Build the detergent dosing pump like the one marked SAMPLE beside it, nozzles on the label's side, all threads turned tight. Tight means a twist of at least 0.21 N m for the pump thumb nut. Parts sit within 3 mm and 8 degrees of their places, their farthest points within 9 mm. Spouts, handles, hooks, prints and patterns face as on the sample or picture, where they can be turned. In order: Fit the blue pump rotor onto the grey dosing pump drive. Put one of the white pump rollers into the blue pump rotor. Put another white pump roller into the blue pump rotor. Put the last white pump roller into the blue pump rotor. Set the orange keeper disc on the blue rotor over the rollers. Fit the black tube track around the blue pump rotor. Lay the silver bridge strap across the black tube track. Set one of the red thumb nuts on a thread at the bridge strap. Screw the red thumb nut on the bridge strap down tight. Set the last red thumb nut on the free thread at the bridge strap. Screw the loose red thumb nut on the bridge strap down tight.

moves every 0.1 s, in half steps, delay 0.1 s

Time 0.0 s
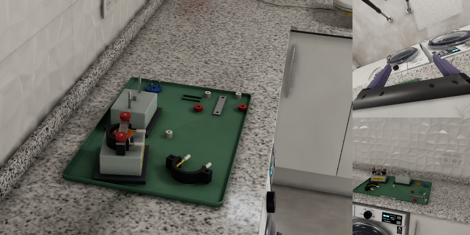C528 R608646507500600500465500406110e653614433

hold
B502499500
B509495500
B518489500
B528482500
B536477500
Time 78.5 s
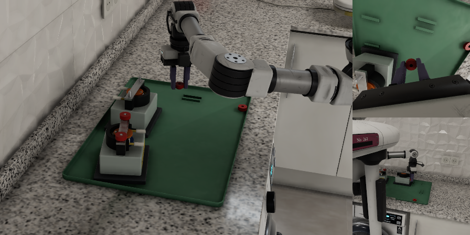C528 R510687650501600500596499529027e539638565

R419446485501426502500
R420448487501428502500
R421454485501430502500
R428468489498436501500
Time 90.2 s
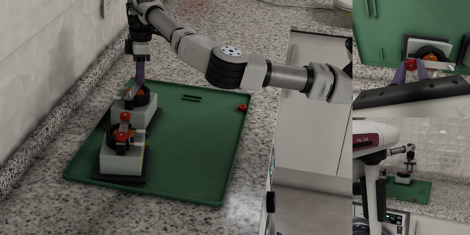C528 R483681645500600501502501400027e537638574

R500498500500612500510
R500498500500574500500
hold
hold
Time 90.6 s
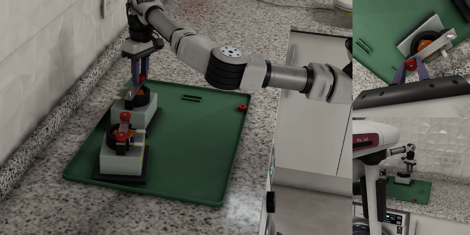C528 R483681645500600501436501423034e537638575

R500502500500492500500
R500502500500454500500
R500500500500412500500
R500500500500388500500
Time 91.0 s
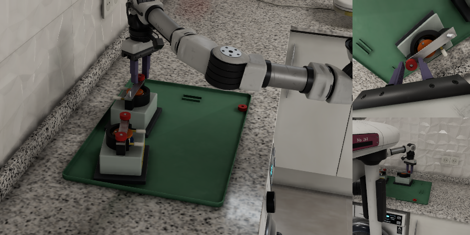C528 R483681645500600501443501418037e537638575

R500500500498382501500e501500502
R500500500498382501500
R500500500500382500500
R500500500500382500500
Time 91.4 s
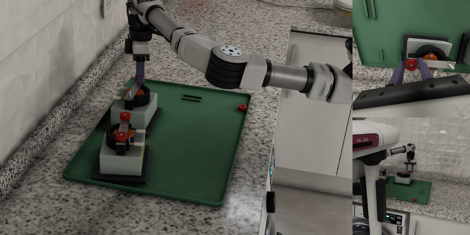C528 R483681645500600500519500402037e537637575

R499500498500382500500
R500498500500382500500
R500500500500382500500
R500500500500382500500
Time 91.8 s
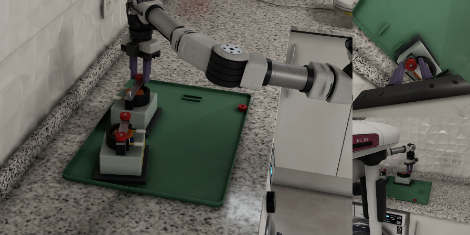C528 R483681645500600500585500447037e538636575

R500500500500382500500
R500500500500380500500
R500500500500382500500e499502498
R500500500498382501500
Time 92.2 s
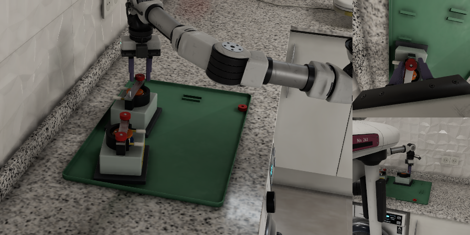C528 R483681645501600501597499526037e538635575

R500500500498382501500
R500500500498382501500
R500500500501382502500
R500500500501382502500
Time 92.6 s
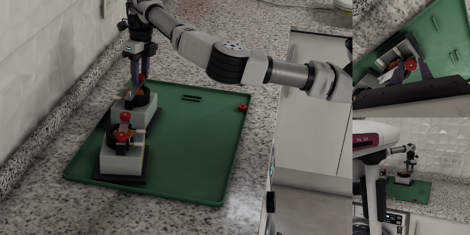C528 R483681645500600500547500588037e538634575

R500500500500380500500
R500500500500380500500
R500500500500382500500
R500500500500382500500
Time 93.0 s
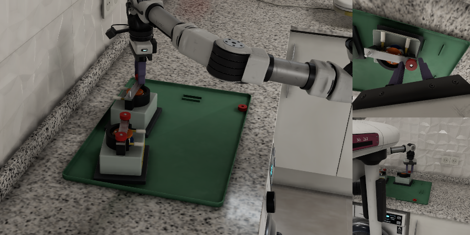C528 R483681645500600501466500594037e538632575

R500500500500382500500
R500500500500382500500
R500500500500382500500
R500500500498382501500
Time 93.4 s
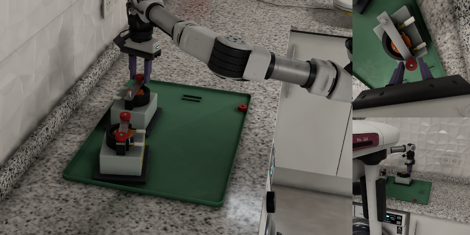C528 R483681645500600501408500540037e539630574

R500500500500390500500
R500500500500428500500
R499500498500468500500
hold
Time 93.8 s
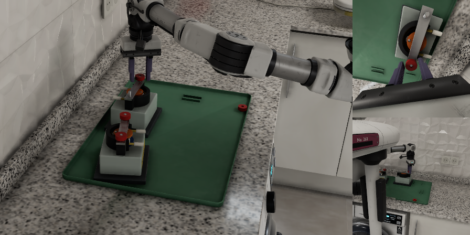C528 R483681645500600501404500471037e539628575

R500500500500500500463
hold
hold
hold
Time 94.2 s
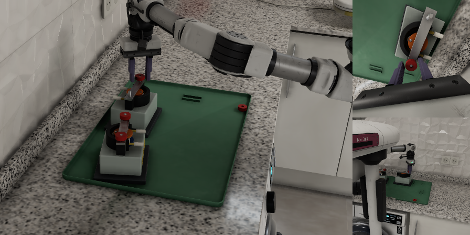C528 R483681645500600500405500468033e539628575

hold
hold
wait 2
R500500500499546498500
R500500500499592498500
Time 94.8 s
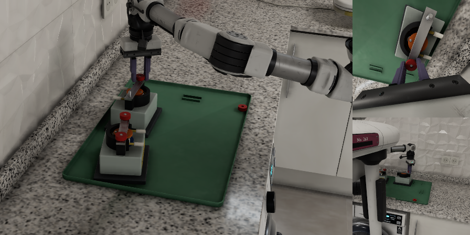C528 R483681645500600500405500469027e539628575

R500500500500616500500
R500500500499618498500
R500500500499618498500
R501500502499618498500e497516503
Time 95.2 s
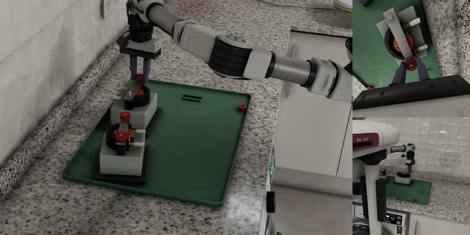C528 R482681645500600500411500546027e539630575

R500500500499618498500
R502500499499620498500
R502500499499620498500
R502500499499618498500
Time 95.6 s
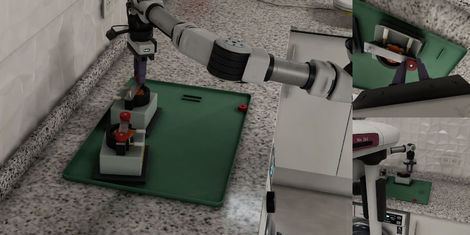C528 R482681645500600500474499597027e538632574

R502500499499618498500
R502500499499618498500
R502498499500620500500
R502498499500620500500
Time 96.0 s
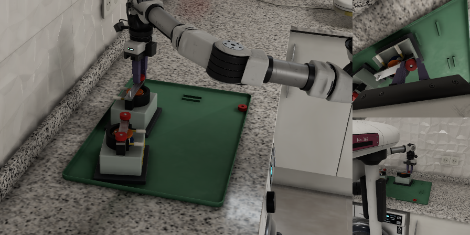C528 R482681645500600501553500585027e538634575

R502498499499618498500
R502498499500618500500
R502498499500618500500
R502498499499618498500
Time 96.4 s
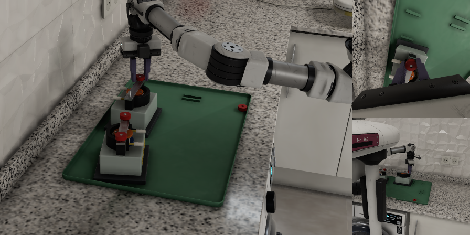C528 R482681645500600501598500519027e538635574

R500498500500618500500
R500498500500620500500
R500498500499620498500
R500498500500618500500
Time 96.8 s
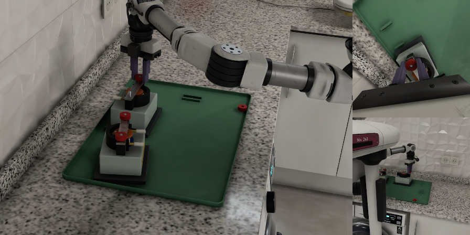C528 R483681645500600501580500441027e538636574

R500498500500618500500
R500498500500618500500
R500498500500618500500
R500498500500618500500
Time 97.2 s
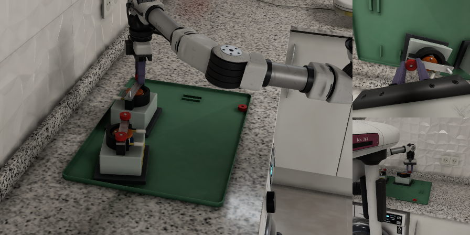C528 R483682645500600501511501401027e537637574

R500498500500620500500
R500498500500612500510
R500498500500574500500
hold
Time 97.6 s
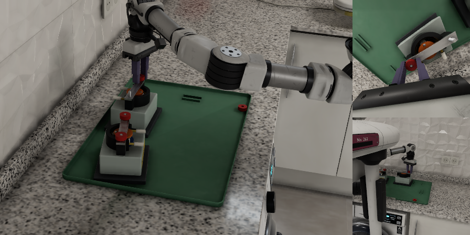C528 R483682645500600500438500422027e537638574

hold
hold
R500500500
R500500500500492500500
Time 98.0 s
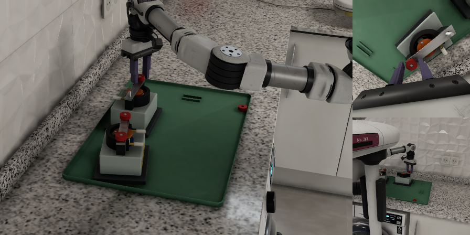C528 R483681645500600501434500425037e537638575

R500500500500454500500e499504502
R500500500500412500500
R500502500500388500500
R500500500500382500500
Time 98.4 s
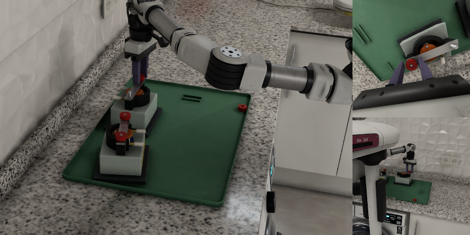C528 R483681645500600501468500405037e537638575

R500500500500382500500
R500500500500382500500
R500500500500382500500
R500500500500382500500
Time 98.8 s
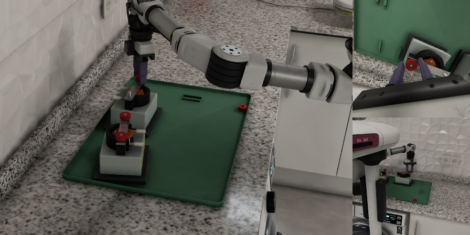C528 R483681645500600500547500412037e537637575

R500498500500382500500
R500500500500382500500e500500500
R500500500500382500500
R500502500500382500500
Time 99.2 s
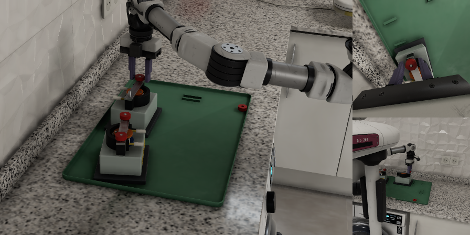C528 R483681645500600500597500474037e538636575

R500500500500382500500
R500500500500380500500
R500500500500380500500
R500500500500382500500
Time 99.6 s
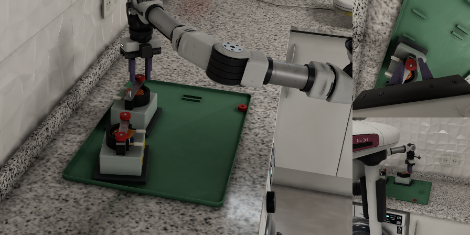C528 R483681645500600501584499554037e538635575

R500500500498382501500
R500498500498382501500
R500498500500382500500
R500500500500382500500e499502498
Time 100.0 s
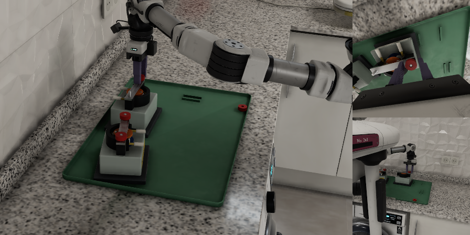C528 R483681645500600500518500598037e538633575

R499502498500382500500
R500502500500382500500
R500500500498382501500
R500498500498382501500
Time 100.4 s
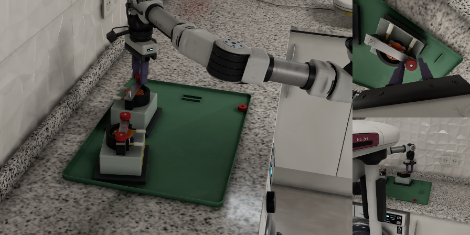C528 R483681645500600501440500580037e538633574

R500500500500382500500
R500500500500382500500
R500500500500382500500
R500500500498388501500
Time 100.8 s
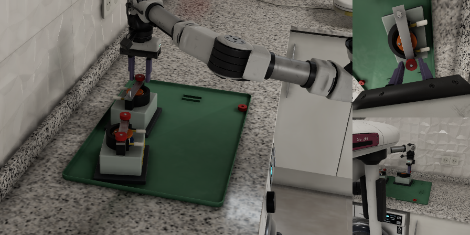C528 R483681645500600501401500511037e539631575

R500500500500426500500
R500500500500470500500
hold
R500500500500500500463
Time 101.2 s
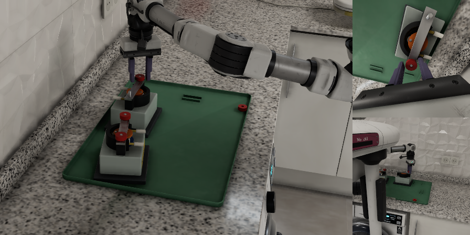C528 R483681645500600500405500468037e539629575

hold
hold
hold
hold
hold
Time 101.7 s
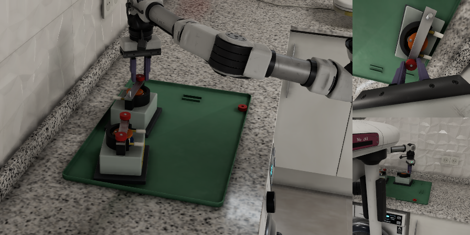C528 R483681645500600500405500468027e539629575

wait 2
R500500500500546500500
R500500500500592500500
R500500500500616500500
R500500500500618500500
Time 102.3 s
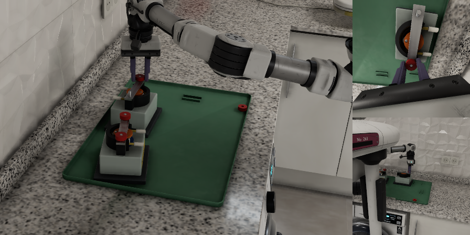C528 R483681645500600500400500498027e539630575

R500500500500618500500
R500500500500618500500
R500500500500618500500
R500498500500620500500
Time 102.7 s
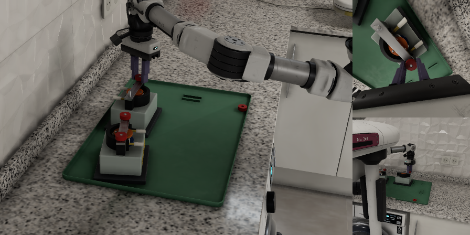C528 R482681645500600500430500571027e538631575

R500498500500620500500
R500498500499618498500
R502498499499618498500
R502498499499618498500
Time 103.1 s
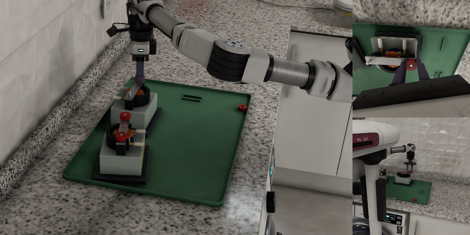C528 R482681645500600500505500600027e538633575

R502498499500618500500
R502498499502618499500
R500498500499618498500
R500498500499618498500
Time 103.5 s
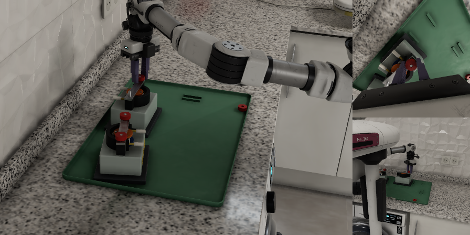C528 R482681645500600500576500565027e538634574

R500498500501620498500
R500498500501620498500
R500498500499618498500
R500498500499618498500e499514502
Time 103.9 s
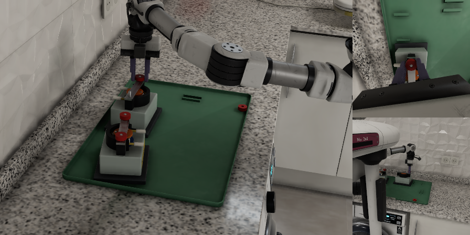C528 R483681645500600500599500487027e538636575

R500498500499618498500
R500498500499618498500
R500498500499618498500
R500498500499618498500
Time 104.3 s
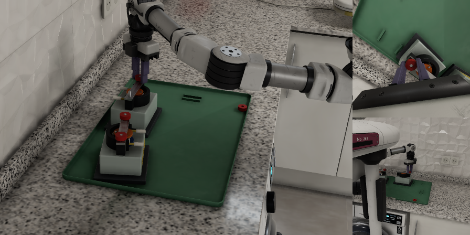C528 R483682645500600501559501419027e537638574

R500498500499618498500
R500498500500618500500
R500498500500620500500
R500498500500612500510
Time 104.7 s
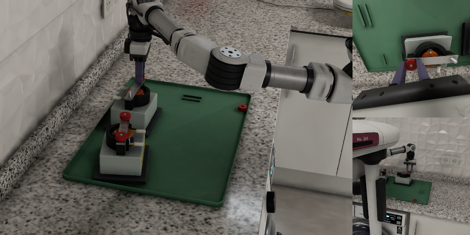C528 R483682645500600501481501402027e537638575

R500496500500574500500
hold
R500498500
R500502500500492500500
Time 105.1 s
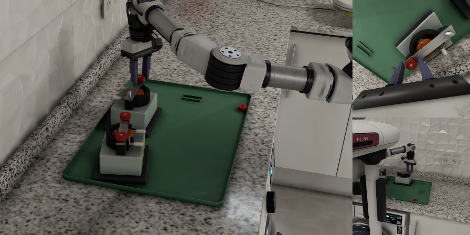C528 R483681645500600501433500425037e537638575

R500502500500454500500
R500500500500412500500
R500500500500388500500
R500500500500382500500
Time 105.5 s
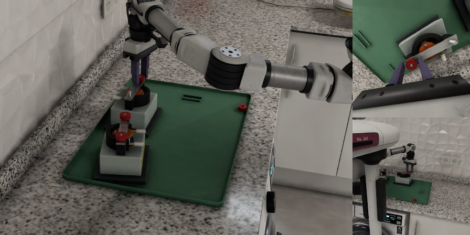C528 R483681645500600501458501409037e537638575

R500500500500382500500
R500500500500382500500
R500500500500382500500e499504502
R500500500500380500500
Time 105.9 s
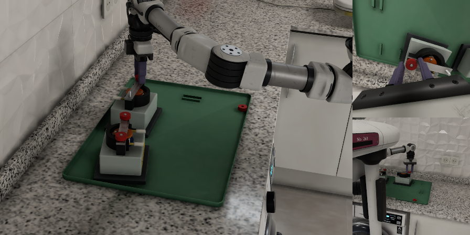C528 R483681645500600501538500407037e537637575

R500500500500380500500
R500500500500382500500
R500500500500382500500
R500500500500382500500
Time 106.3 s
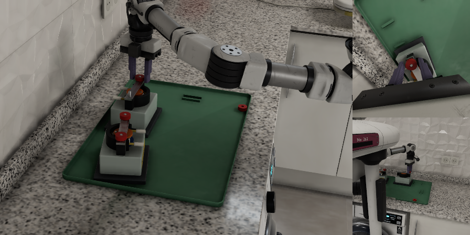C528 R483681645500600500594500465037e537637575

R500500500500382500500
R500500500500382500500
R500500500500382500500
R500500500500382500500
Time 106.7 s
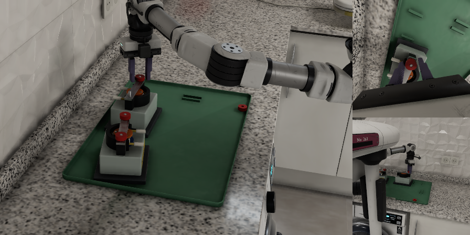C528 R483681645500600501589499545037e538636575

R500500500500382500500
R500500500498382501500
R500500500498382501500
R500500500500382500500
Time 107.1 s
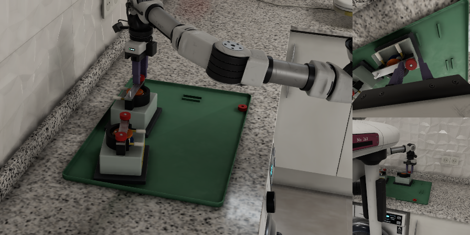C528 R483681645500600500528499596037e538634575

R500500500500382500500
R499500498500380500500
R500500500498380501500
R500500500498382501500
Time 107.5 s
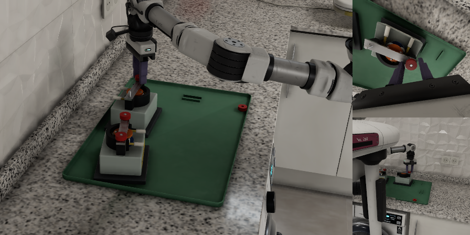C528 R483681645500600501449500586037e538632575

R501500502500382500500
R500500500500382500500e503494497
R499500498500382500500
R500500500500390500500
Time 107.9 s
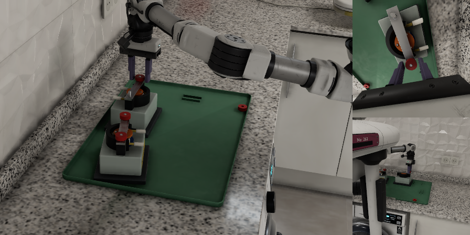C528 R483681645500600500402500521037e539630575

R500500500500428500500
R500500500500470500500
R500500500
R500500500500500500463
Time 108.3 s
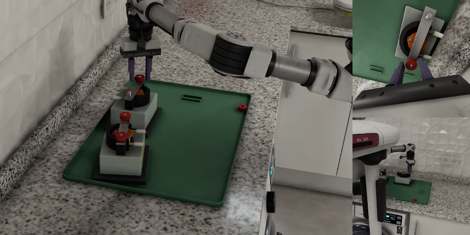C528 R483681645500600501405501469037e539629575

hold
hold
hold
hold
hold
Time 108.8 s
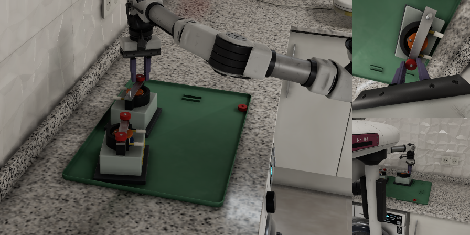C528 R483681645500600501405501469028e539629575

hold
hold
R500500500500542500500
R500500500500586500500
R500500500500610500500
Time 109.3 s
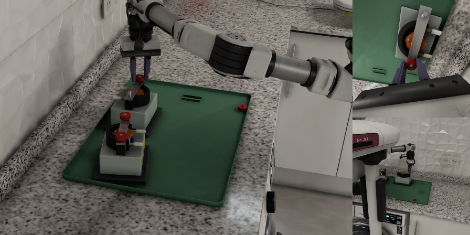C528 R483681645500600501401500486027e539629575

R500500500500612500500
R500500500500612500500
R500500500500612500500
R500500500500612500500
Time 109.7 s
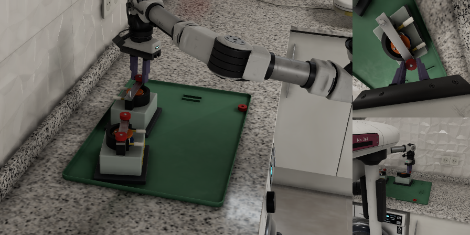C528 R482681645500600500420500559027e539631575

R500498500500612500500
R500498500500610500500
R500498500500610500500
R502498499499612498500
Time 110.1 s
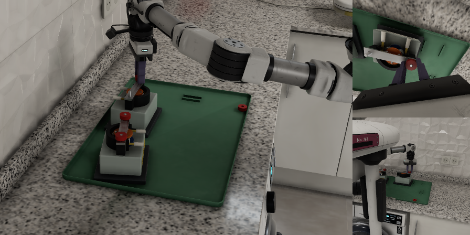C528 R482681645500600500484500599027e538632574

R502498499499612498500e497514503
R502498499500612500500
R500498500500612500500
R500498500500612500500
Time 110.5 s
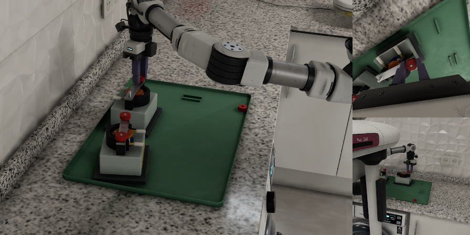C528 R482681645500600500558500582027e538635574

R500498500499612498500
R500498500499612498500
R500498500499612498500
R500498500501612498500
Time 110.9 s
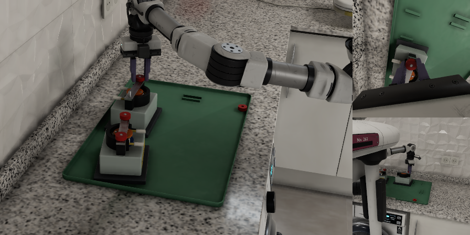C528 R482681645500600500598500518027e538636575

R500498500501608498500
R500498500499590498500
R500498500500570500500
R500498500500558500500
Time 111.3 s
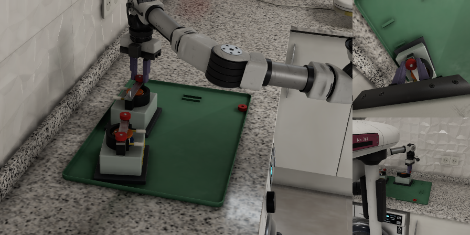C528 R483682645500600501587500451027e538637575

R500498500500554500500
R500498500500554500500
R500498500500556500500
R500498500500556500500
